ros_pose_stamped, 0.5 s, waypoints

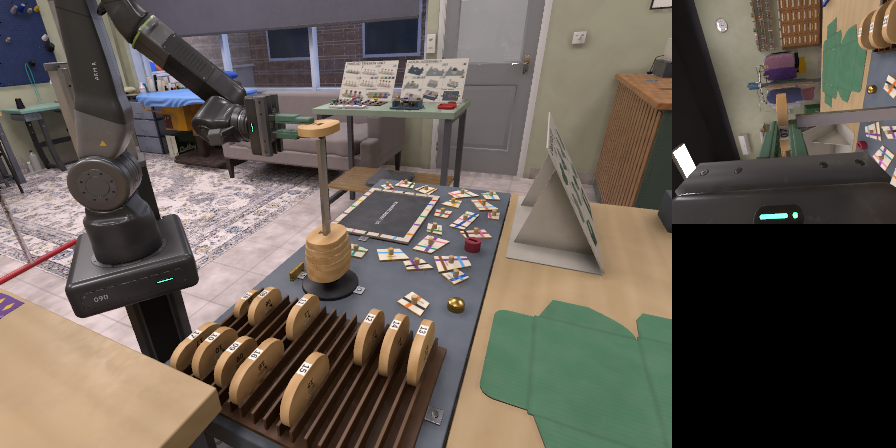R 351 362 329, 82 57 0, 0 0 -100, 13. Base. Camera 998 94 464, -81 40 -43, 46 89 -5
pose: {position: {x: 0.3513, y: 0.3620, z: 0.3288}, orientation: {x: -0.627, y: 0.327, z: -0.325, w: 0.627}}
gripper: {position: 0.0130}
base: {forward: 0.0000, left: 0.0000, turn_left: 0.000}

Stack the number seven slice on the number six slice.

pose: {position: {x: 0.3518, y: 0.3618, z: 0.1493}, orientation: {x: -0.628, y: 0.327, z: -0.325, w: 0.627}}
gripper: {position: 0.0000}
base: {forward: -0.0001, left: -0.0001, turn_left: 0.000}
